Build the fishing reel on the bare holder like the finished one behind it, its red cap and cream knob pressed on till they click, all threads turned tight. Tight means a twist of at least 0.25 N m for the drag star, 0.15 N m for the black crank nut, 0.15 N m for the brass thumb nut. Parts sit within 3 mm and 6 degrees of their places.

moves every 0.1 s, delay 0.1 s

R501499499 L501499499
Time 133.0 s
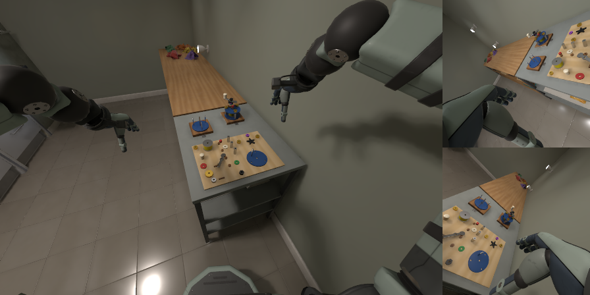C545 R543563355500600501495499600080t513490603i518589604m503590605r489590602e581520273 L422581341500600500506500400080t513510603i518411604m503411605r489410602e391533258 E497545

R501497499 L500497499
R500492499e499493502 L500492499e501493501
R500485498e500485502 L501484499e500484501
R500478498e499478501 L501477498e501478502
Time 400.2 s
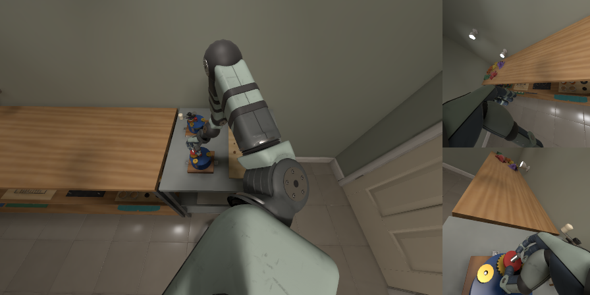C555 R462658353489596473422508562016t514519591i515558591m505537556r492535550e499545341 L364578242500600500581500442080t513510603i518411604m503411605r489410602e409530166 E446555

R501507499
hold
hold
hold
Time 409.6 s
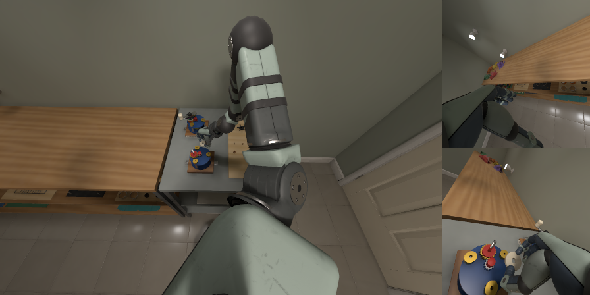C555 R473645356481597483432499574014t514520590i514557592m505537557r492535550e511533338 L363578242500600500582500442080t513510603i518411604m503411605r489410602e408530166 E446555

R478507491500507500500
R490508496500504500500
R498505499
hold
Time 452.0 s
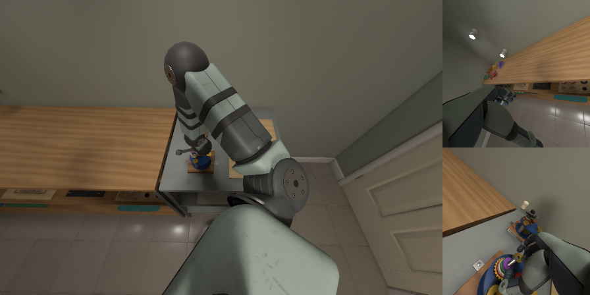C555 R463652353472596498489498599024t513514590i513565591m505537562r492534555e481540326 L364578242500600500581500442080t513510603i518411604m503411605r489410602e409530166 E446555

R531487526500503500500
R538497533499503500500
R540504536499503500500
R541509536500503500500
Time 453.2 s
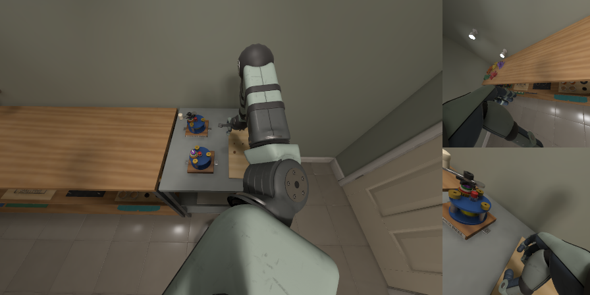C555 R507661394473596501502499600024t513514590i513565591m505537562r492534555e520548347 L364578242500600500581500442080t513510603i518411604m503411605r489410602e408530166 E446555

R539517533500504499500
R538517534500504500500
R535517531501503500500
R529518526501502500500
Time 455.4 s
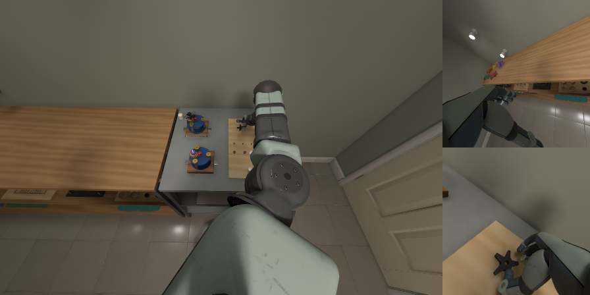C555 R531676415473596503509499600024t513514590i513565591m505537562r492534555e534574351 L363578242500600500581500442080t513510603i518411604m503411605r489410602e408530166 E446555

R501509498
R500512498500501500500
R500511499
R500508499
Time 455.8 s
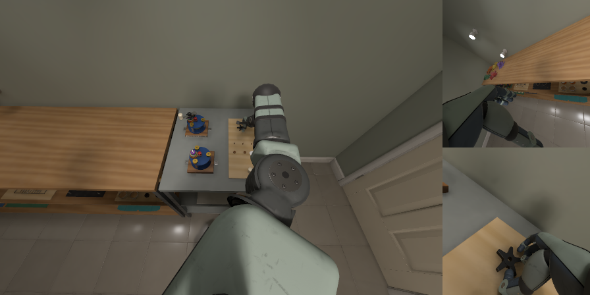C555 R531680415473596503510499600024t513514590i513565591m505537562r492534555e534577351 L363578242500600500581500442080t513510603i518411604m503411605r489410602e408530166 E446555

R501504498
hold
Ri500499500
Rt500501500i500497499m500500499r500500499
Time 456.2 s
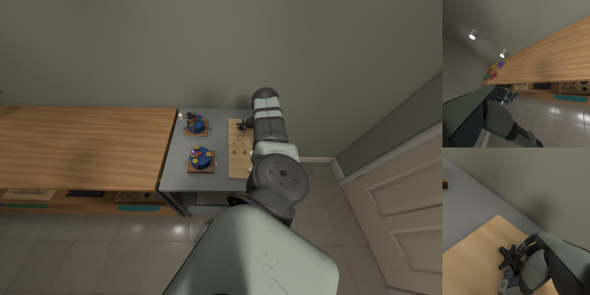C555 R531682415473596504510499599024t513514590i513565591m505537562r492534555e534580351 L363578242500600500581500442080t513510603i518411604m503411605r489410602e408530167 E446555

Rt500502500i501496499m500500497r500500497
Rt500503500i501496499
Rt500504500i501496500m500500497r500500498
Rt500504500i500497500m500500497r500500498
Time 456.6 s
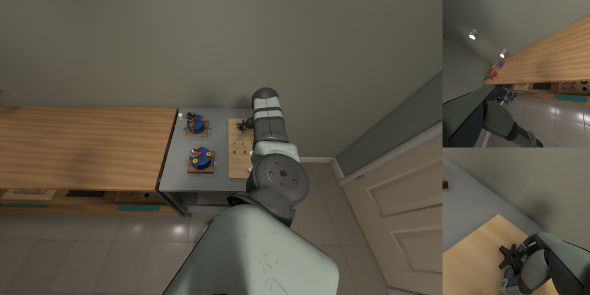C555 R531682415473596503510499599020t514516590i514561590m505537559r492534553e534580351 L363578242500600500581500442080t513510603i518411604m503411605r489410602e408530167 E446555

Rt500504500i500497500r500500498
Rt500504500i500497500m500500497r500500498
Rt500504500i500497500r500500498
Rt500504500i500497500m500500498r500500498
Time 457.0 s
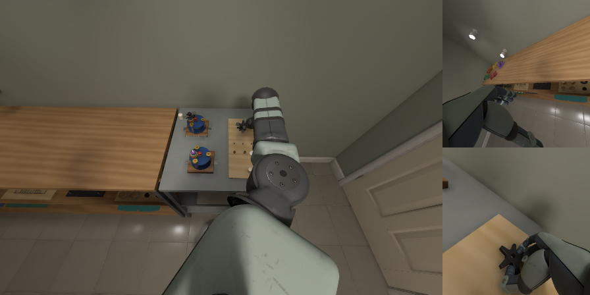C555 R531683415473596503510500599014t514520589i514557590m505537556r492534550e534580351 L363578242500600500581500442080t513510603i518411604m503411605r489410602e408530167 E446555

hold
Rt500500501i500502501m500500501r500500501
Rt499495501i499506501m500500505r500500504
Rt499493502i499508501m500501506r500500506
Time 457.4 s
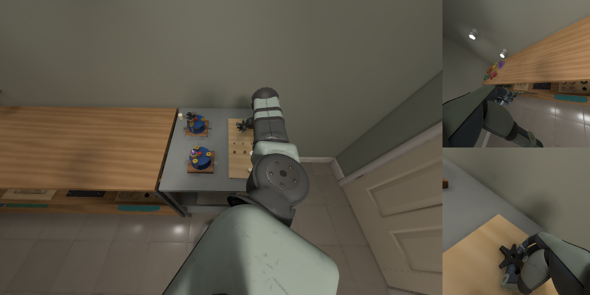C555 R531683415473596503510499599013t514521589i514557591m505537555r492534550e534580351 L363578242500600500581500442080t513510603i518411604m503411605r489410602e408530167 E446555

Rt499493501i499508501m500500505
Rt499494501i499507501m500500504r500500503
Rt499495501
Rt499495501i499504501
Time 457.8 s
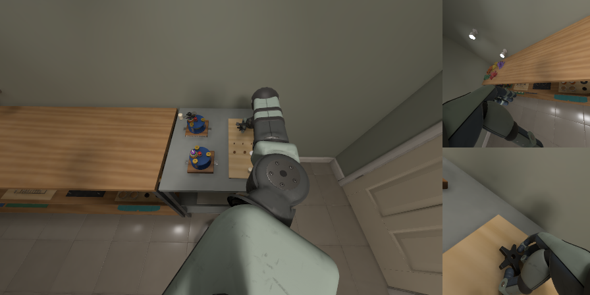C555 R531682415473596504510499599023t514515590i514564591m505537562r492534555e534580351 L363578242500600500581500442080t513510603i518411604m503411605r489410602e408530167 E446555

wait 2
Rt500499500i500500499
Rt500503499i501496499m500500498r500500499
Rt500504499i501494499m500500497r500500497
R500500499
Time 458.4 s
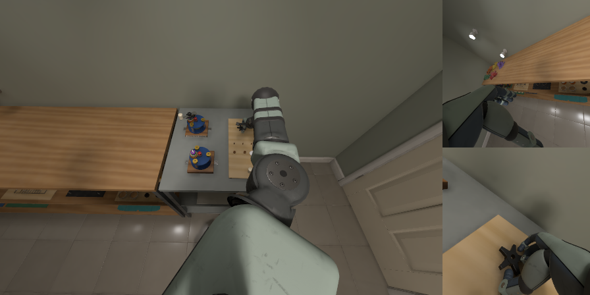C555 R531682415473596503510499599024t514514590i513565591m505537562r492534555e534580351 L363578242500600500581500442080t513510603i518411604m503411605r489410602e408530167 E446555

R500497499t500503500m500500497
R501494499t501498501i500503501m500499500
R501488499t500497501i499504501m500500503r500500503
R500485499
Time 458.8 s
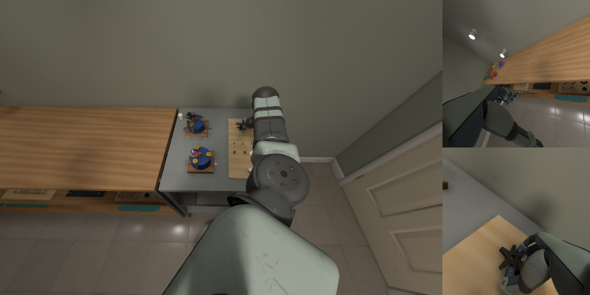C555 R531682415474596503510499599019t514517590i514561591m505537559r492534553e534578350 L363578242500600500582500442080t513510603i518411604m503411605r489410602e408530166 E446555

R500486498
R501491498
R500495499
hold
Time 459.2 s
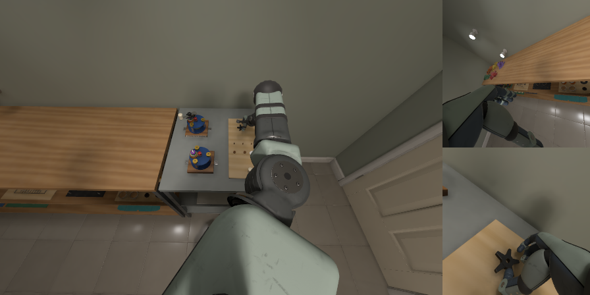C555 R531677415473596503510499599023t514515591i513565591m505537562r492534555e535574351 L363578242500600500581500442080t513510603i518411604m503411605r489410602e408530166 E446555

hold
hold
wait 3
R501496499
R501492499
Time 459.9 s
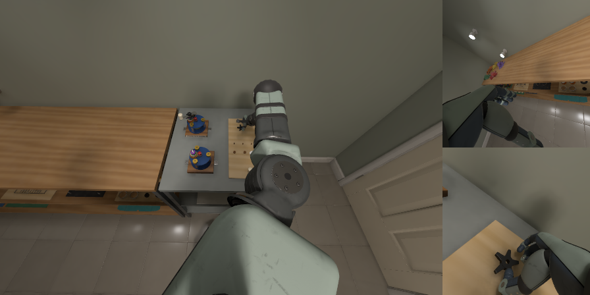C555 R531677415473596503510499599023t514514591i513565591m505537562r492534556e535573351 L363578242500600500581500442080t513510603i518411604m503411605r489410602e408530166 E446555

R500486498
R499480498
R500476499
R500477499
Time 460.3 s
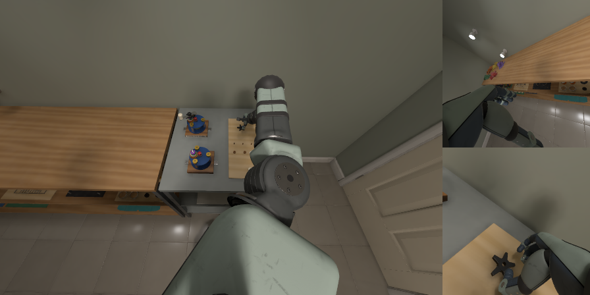C555 R531672415473596503510499599023t514514591i513565591m505537562r492534556e535568350 L363578242500600500581500442080t513510603i518411604m503411605r489410602e408530166 E446555

R500482499
R500488498
hold
R500498499
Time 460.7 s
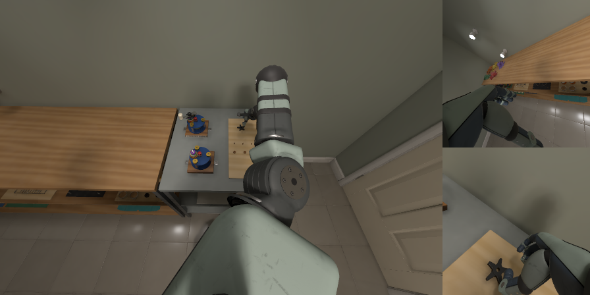C555 R531664415474596504510499599023t514514591i513565591m505537562r492534556e534562350 L363578242500600500582500442080t513510603i518411604m503411605r489410602e408530166 E446555

hold
hold
hold
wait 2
R500504498
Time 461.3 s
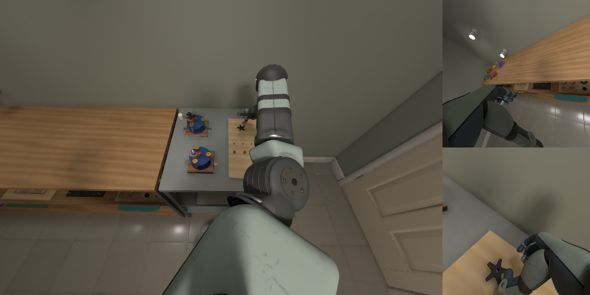C555 R531664415474596503510499599023t514514591i513565591m505537562r492534556e534562350 L363578242500600500581500442080t513510603i518411604m503411605r489410602e408530166 E446555

R500510499
R501519499
R501526500500501500500
R501524499
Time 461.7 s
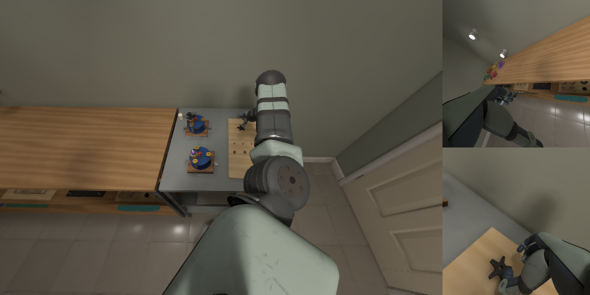C555 R531670415474596503510499599023t514514591i513565591m505537562r492534556e535566350 L363578242500600500581500442080t513510603i518411604m503411605r489410602e408530166 E446555

R500516499
R500507499
hold
hold
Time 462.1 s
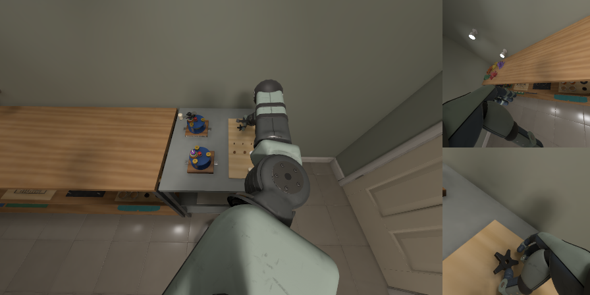C555 R531677415474596503511500599023t514514591i513565591m505537562r492534556e535573351 L363578242500600500581500442080t513510603i518411604m503411605r489410602e408530166 E446555

hold
hold
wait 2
R500501498
R500504498
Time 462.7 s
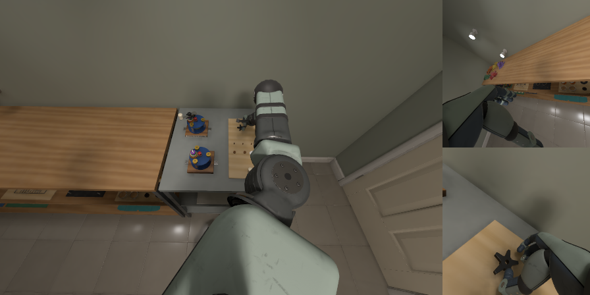C555 R531677415474596503511500599023t514514591i513565591m505537562r492534556e535573351 L363578242500600500581500442080t513510603i518411604m503411605r489410602e408530166 E446555

R500509498
R501512499500501499500
R501511499
R500508499
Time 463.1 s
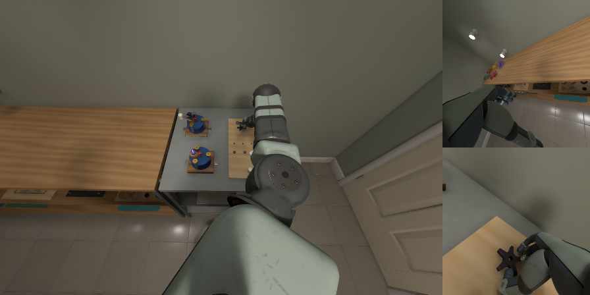C555 R531681415474597503512500599023t514514591i513565591m505537562r492534556e534577351 L363578242500600500581500442080t513510603i518411604m503411605r489410602e408530166 E446555

hold
R500501498
hold
Rt499499500
Rt500501500i500499500
Rt500504500i500495500
hold
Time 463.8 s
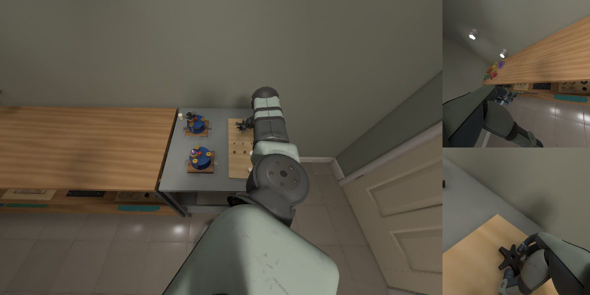C555 R531682415474597504512499599023t514514590i513564591m505537562r492534556e534579351 L363578242500600500581500442080t513510603i518411604m503411605r489410602e408530166 E446555

hold
Ri500496501
Rt500502501i500496501
Rt500502501i500496501
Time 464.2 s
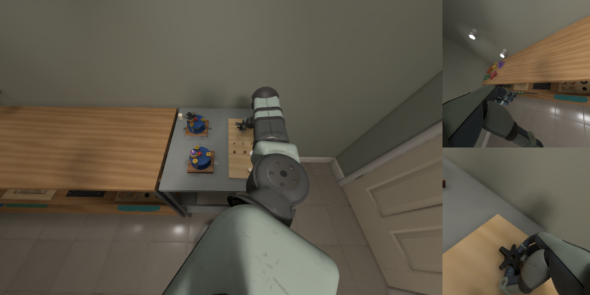C555 R531682415474597504512499599018t514518590i514559591m505537562r492534556e534579351 L363578242500600500581500442080t513510603i518411604m503411605r489410602e408530167 E446555

Rt500504500i500495500
Ri500495500
Rt501504500i501495500
Rt500501500i500499500
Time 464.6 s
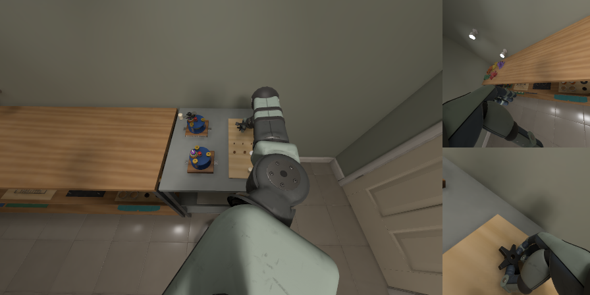C555 R531682415474597504512499599013t514520590i515555592m505537562r492534556e534579351 L363578242500600500581500442080t513510603i518411604m503411605r489410602e408530167 E446555

Rt500503499i501497498m500500498r500500498
Rt500504499i501496498m500500497
Rr500500497
Rt500504499i501494498m500500497
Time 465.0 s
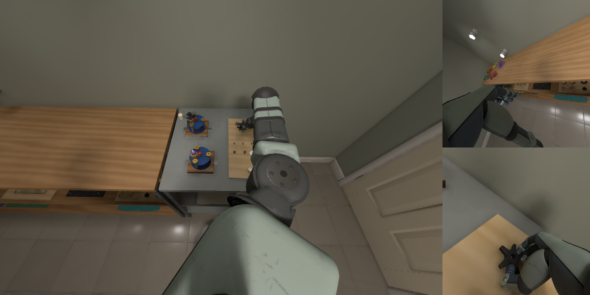C555 R531682415474597504512500599011t514522590i515554591m505537561r492534554e534579351 L363578242500600500581500442080t513510603i518411604m503411605r489410602e408530167 E446555

Rr500500498
hold
Rm500500497r500500498
R500499499t500503499i500495498r500500498
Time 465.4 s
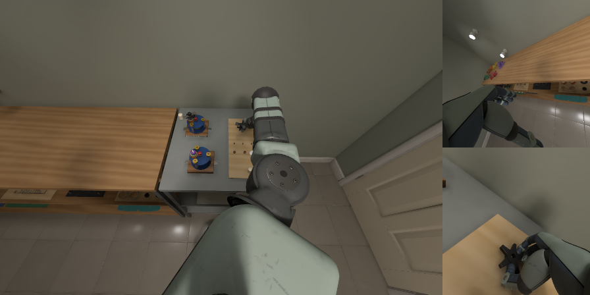C555 R531682415474597503512500599010t515522590i515554591m505537558r492534552e534579351 L363578242500600500581500442080t513510603i518411604m503411605r489410602e408530167 E446555

R500497499t500502499r500500498
R500493499i500496499m500500498r500501498
R501490499t500501499m500500499
R501488498r500501500
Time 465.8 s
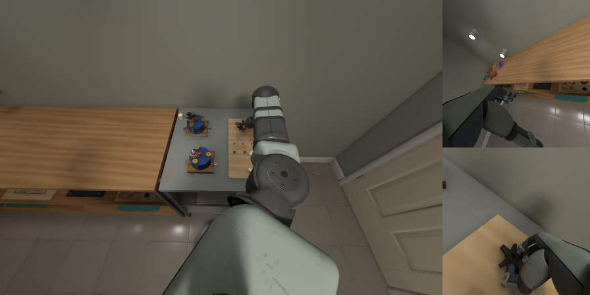C555 R531681415474597503512500599010t515523591i515554592m505537555r492534549e534578351 L363578242500600500582500442080t513510603i518411604m503411605r489410602e408530166 E446555

R500487497m500500501
R497484497500498501500
R493482494500495500500
R485480486500488500500
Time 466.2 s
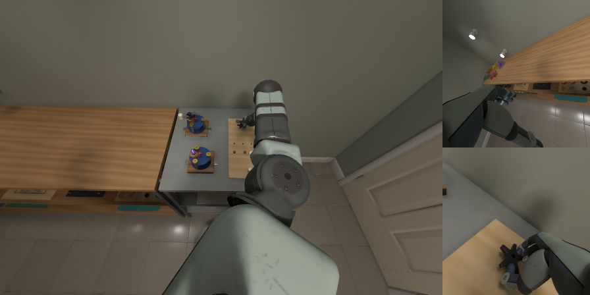C555 R530676415474596503511500599011t515522590i514554592m505537555r492535549e535573351 L363578242500600500581500442080t513510603i518411604m503411605r489410602e408530166 E446555

R475478477500481500500
R468478471500476500500
R464478468500474500500
R463478466500472500500
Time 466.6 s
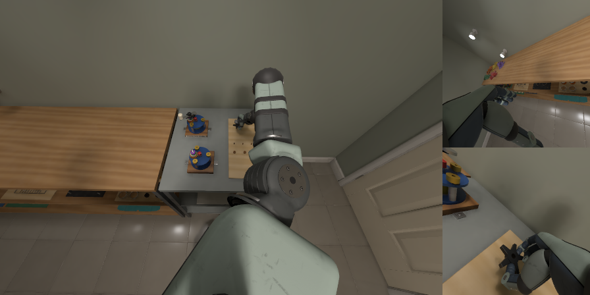C555 R521668406474597497487499599011t515522590i514554592m505537555r492535549e531563350 L363578242500600500581500442080t513510603i518411604m503411605r489410602e408530166 E446555

R462478466500472500500
R462479466499472501500
R462479467499472501500
R463479467500472500500
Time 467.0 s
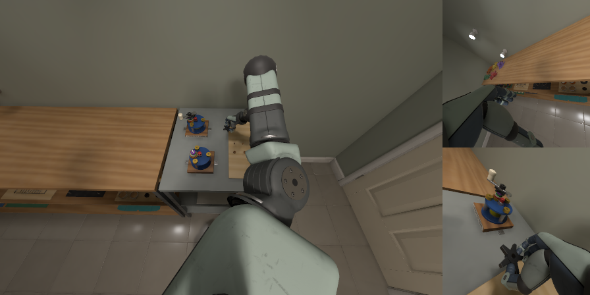C555 R506659393478597488449499586011t515522590i514554592m505537555r492535549e524555349 L363578242500600500582500442080t513510603i518411604m503411605r489410602e408530166 E446555

R462479466500472500500
R462479465500471500500
R461480465499471500500
R461483465499471500500
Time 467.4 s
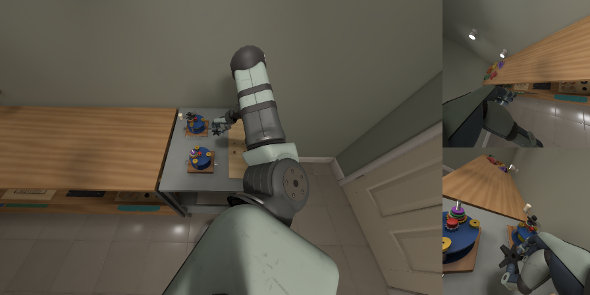C555 R490651379485597480419499559011t515522590i514554592m505537555r492535549e514548346 L364578242500600500582500442080t513510603i518411604m503411605r489410602e408530166 E446555

R461486465500471501500
R461490465500471501500
R462494466500472500500
R466499469500475500500
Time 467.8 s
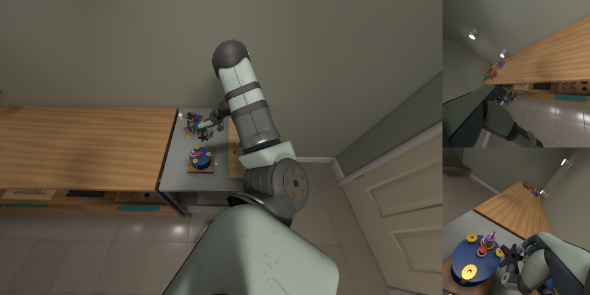C555 R474645364494597476402499520011t515522590i514554592m505537555r492535549e502544342 L364578242500600500582500442080t513510603i518411604m503411605r489410602e408530166 E446555

R472504475500479500500
R484507484499487500500
R493508492499494500500
R499505497
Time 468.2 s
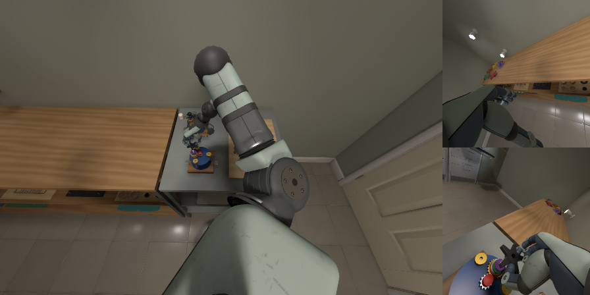C555 R463646354502597475400500490011t515522590i514554592m505537555r492535549e494547339 L364578242500600500581500442080t513510603i518411604m503411605r489410602e409530166 E446555

hold
hold
hold
hold
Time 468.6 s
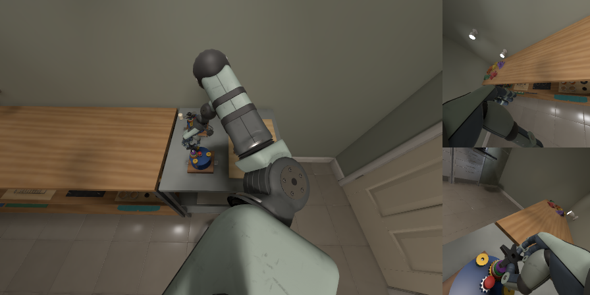C555 R462648353503597475401500489011t515522590i514554592m505537555r492535549e493548339 L364578242500600500581500442080t513510603i518411604m503411605r489410602e409530166 E446555

hold
R501500500
Rt499501499i501495498
hold
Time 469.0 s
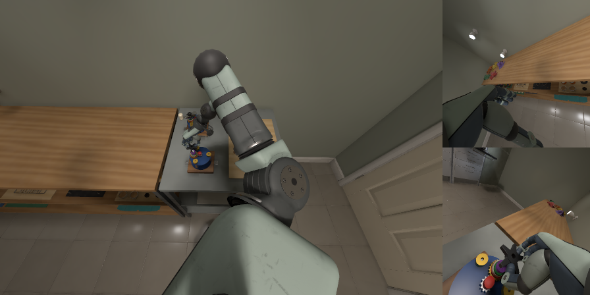C555 R462648353503597475401500489011t515522590i514554592m505537555r492535549e493548339 L364578242500600500581500442080t513510603i518411604m503411605r489410602e409530166 E446555

hold
hold
hold
hold
R501501499506500501500
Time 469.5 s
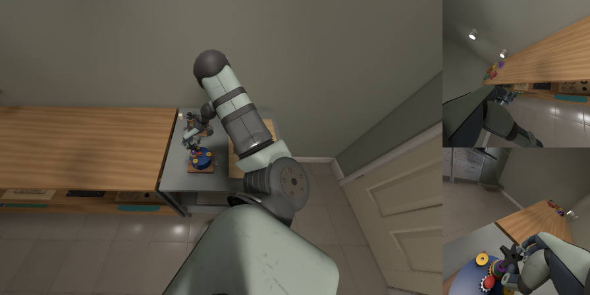C555 R462648353503597475401500489011t514522590i515554592m505537555r492535549e493548339 L364578242500600500581500442080t513510603i518411604m503411605r489410602e409530166 E446555

R501503499511500502500
R501503499509500501500
R501503498
hold
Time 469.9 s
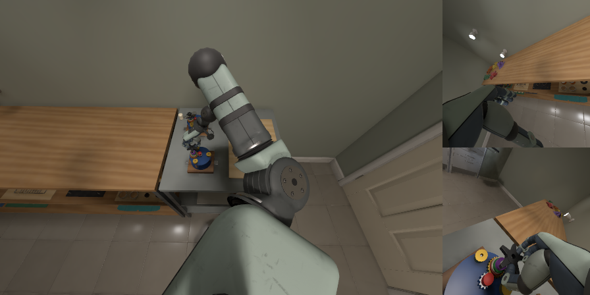C555 R462649354501599485401500489011t514522590i515554592m505537555r492535549e490547337 L364578242500600500581500442080t513510603i518411604m503411605r489410602e409530166 E446555

hold
hold
hold
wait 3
R501499500500499501500
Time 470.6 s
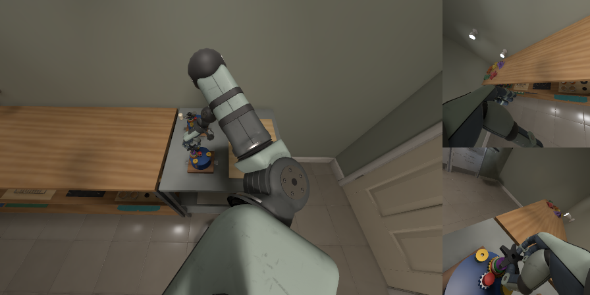C555 R462650354501599485401500489011t514522590i515554592m505537555r492535549e490547337 L364578242500600500581500442080t513510603i518411604m503411605r489410602e409530166 E446555

hold
R501501500
R501502499
R501503499
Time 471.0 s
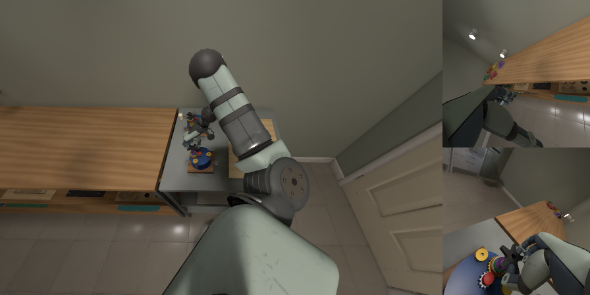C555 R462650354501599485401499488011t514522590i515554592m505537555r492535549e490547337 L364578242500600500581500442080t513510603i518411604m503411605r489410602e409530166 E446555

R501504499
R500504499
R501504499
hold
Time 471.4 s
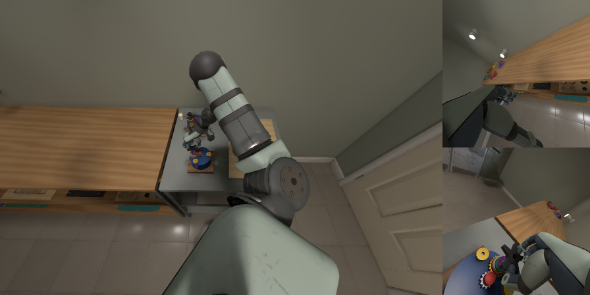C555 R462651354501599485401499488010t514522590i515554591m505537555r492535549e490549338 L364578242500600500581500442080t513510603i518411604m503411605r489410602e409530166 E446555

hold
hold
hold
R501503499
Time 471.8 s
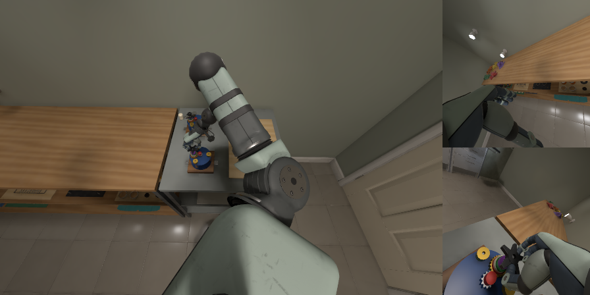C555 R462652354501599485401499488010t514522590i515554591m505537555r492535549e490549338 L364578242500600500581500442080t513510603i518411604m503411605r489410602e409530166 E446555

R501507500
R501509500
R501509500
R501506500
